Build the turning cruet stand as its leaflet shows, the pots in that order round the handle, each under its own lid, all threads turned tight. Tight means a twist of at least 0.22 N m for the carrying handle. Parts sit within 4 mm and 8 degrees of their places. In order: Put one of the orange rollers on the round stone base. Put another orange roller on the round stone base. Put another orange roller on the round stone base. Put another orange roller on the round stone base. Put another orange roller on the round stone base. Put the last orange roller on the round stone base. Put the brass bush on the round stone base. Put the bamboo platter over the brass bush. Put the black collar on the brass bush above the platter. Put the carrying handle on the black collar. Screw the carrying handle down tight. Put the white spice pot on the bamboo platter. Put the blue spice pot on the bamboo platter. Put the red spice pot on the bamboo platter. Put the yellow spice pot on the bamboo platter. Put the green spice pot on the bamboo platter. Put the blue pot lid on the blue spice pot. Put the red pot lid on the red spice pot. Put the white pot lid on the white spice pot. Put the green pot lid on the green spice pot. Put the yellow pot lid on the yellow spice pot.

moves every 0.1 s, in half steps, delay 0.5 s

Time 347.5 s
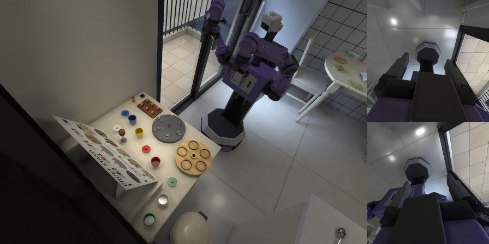C552 R558640527500600500433500574094e568629598 L587642442500600500433500574094e663619461

hold
R501502498501502498500
R501512490504508495500
R501528477509522487500e504488480
R500550460515540479500e507478464
R495572445522560471500e515470449
R483592430523578470500e516466435
R466610420523596473500e520464422
R441622418520608483500e522464413
R411632426517616496500e526466409
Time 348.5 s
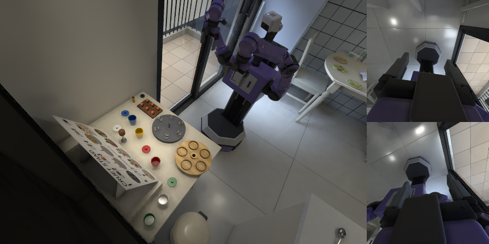C552 R558642525504600502438500578094e568628595 L587642442500600500433500574094e663619461

R382630441514618512500e529472409
R360620464509612526500e532478411
R347600487506600536500e532482420
R352574507503584542500e532486432
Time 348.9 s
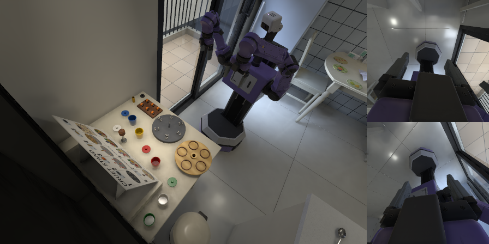C552 R556656514522597510474495597094e571622584 L587642442500600500433500574094e663619461

R368550518500566543500e529490445
R398528520501546535500e523492461
R436514516500528524500e517496477
R467504508
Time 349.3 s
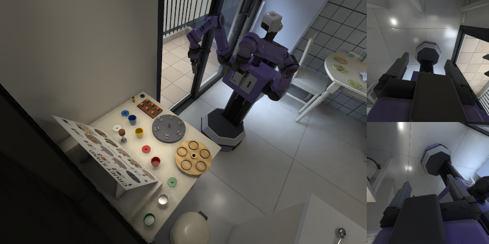C552 R539676505523597504535488593094e575619570 L587642442500600500433500574094e663619461

R486502504499506507500
hold
hold
hold
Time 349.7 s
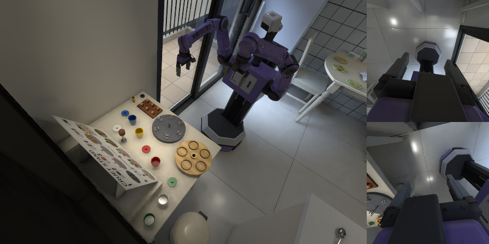C552 R520684507504600501566497575094e579617562 L587642442500600500433500574094e663619461

hold
B503500501
B511500502
B523500505
